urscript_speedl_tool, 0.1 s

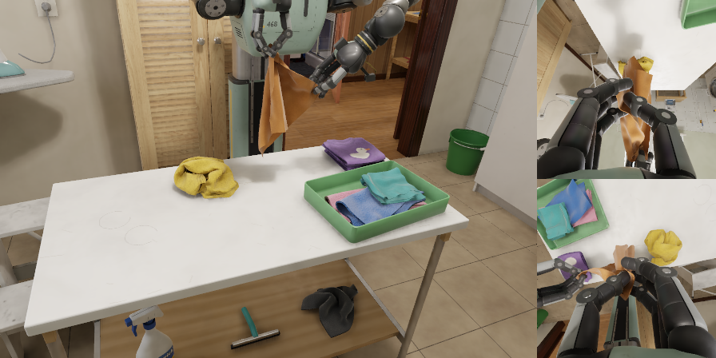R 14 206 944, 4 99 -12, -98 1 -20, 0, tips 0 -3 142, 23 2 144, 0 13 148, -23 2 145. L 142 315 1004, -68 73 -3, 8 2 -100, 0, tips 0 4 143, 23 -1 144, 0 -13 149, -23 -1 144. Base. Camera 1374, 2 51 86, 100 -3 0

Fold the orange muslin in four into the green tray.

speedl(in_tool([0.003, 0.004, 0.020, 0.02, 0.00, 0.51]), a=5) # right
rq_move(255) # right
set_thumb([0.000, 0.000, 0.000]) # right
set_index([0.000, 0.000, 0.000]) # right
set_middle([0.000, 0.000, 0.000]) # right
set_ring([0.000, 0.000, 0.000]) # right
speedl(in_tool([-0.002, -0.001, -0.034, -0.07, 0.26, -0.13]), a=5) # left
rq_move(255) # left
set_thumb([0.000, 0.000, 0.000]) # left
set_index([0.000, 0.000, 0.000]) # left
set_middle([0.000, 0.000, 0.000]) # left
set_ring([0.000, 0.000, 0.000]) # left
set_base([0.000, 0.000, 0.00])
